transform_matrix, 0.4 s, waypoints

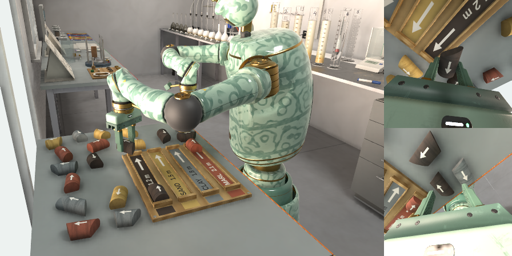R 338 -9 75, 0 1 -100, -12 -99 -1, 66. L 533 243 81, 0 1 -100, 54 84 1, 41. Base. Camera 319 1149 526, 0 -92 -39, -100 -1 2
right matrix: 0.992 -0.124 0.004 0.338 -0.124 -0.992 0.006 -0.009 0.004 -0.007 -1.000 0.075; gripper: 0.066
left matrix: -0.839 0.544 -0.001 0.533 0.544 0.839 0.009 0.243 0.006 0.007 -1.000 0.081; gripper: 0.041
base: 0.000 0.000 0.000

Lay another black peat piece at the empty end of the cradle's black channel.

right matrix: 0.975 0.223 0.008 0.346 0.223 -0.975 0.003 -0.052 0.008 -0.001 -1.000 0.062
left matrix: -0.464 0.886 -0.003 0.508 0.886 0.464 0.011 0.217 0.011 0.003 -1.000 0.072; gripper: 0.033
